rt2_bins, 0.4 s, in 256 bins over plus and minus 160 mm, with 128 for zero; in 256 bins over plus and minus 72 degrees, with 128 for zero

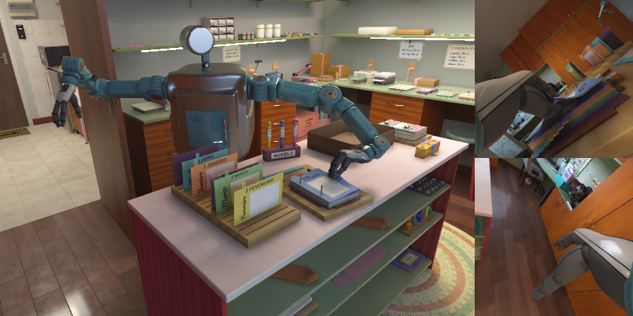R 432 -477 1049, 0 0 -100, 100 0 0, 96, tips 15 -12 123, 21 106 124, 4 106 125. L 456 541 870, 47 -52 -71, -47 53 -70, 0, tips 16 -40 125, 22 -54 125, 4 -55 125. Base. Camera 1562 395 1385, -91 -17 -38, -17 99 -3

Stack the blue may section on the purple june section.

0 128 128 128 128 128 128 0 128 128 128 128 128 128 128 128 128 128 128 128 128 128 128 227 128 134 128 128 123 128 128 123 128 128 128 128
